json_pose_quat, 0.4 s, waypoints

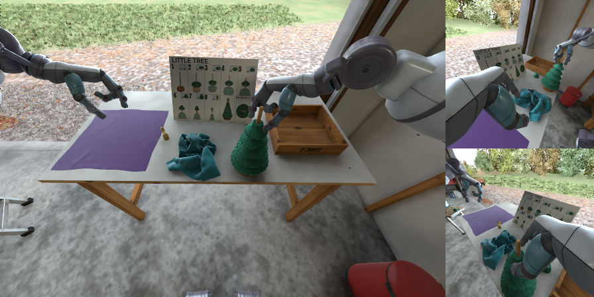R 582 -114 249, -24 44 -86, 87 49 1, 31, tips 21 22 153, 22 93 154, 8 54 92. L 628 355 259, -42 -48 -77, -75 66 1, 31, tips 21 -22 153, 22 -94 155, 9 -54 93. Base. Head 0 52. Camera 218 0 565, 62 0 -78, 0 -100 0
{"right": {"position": [0.582, -0.114, 0.249], "rotation": [0.224, -0.485, -0.835, -0.135], "gripper": 0.031, "thumb": [0.021, 0.022, 0.153], "index": [0.022, 0.093, 0.154], "middle": [0.008, 0.054, 0.092]}, "left": {"position": [0.628, 0.355, 0.259], "rotation": [0.309, 0.391, -0.856, 0.137], "gripper": 0.031, "thumb": [0.021, -0.022, 0.153], "index": [0.022, -0.094, 0.155], "middle": [0.009, -0.054, 0.093]}, "base": [0.000, 0.000, 0.000], "head": [-0.001, 0.901]}

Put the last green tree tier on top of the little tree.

{"right": {"position": [0.606, -0.153, 0.290], "rotation": [0.223, -0.489, -0.832, -0.137], "middle": [0.008, 0.054, 0.093]}, "left": {"gripper": 0.032, "thumb": [0.022, -0.022, 0.153], "index": [0.021, -0.094, 0.154]}}
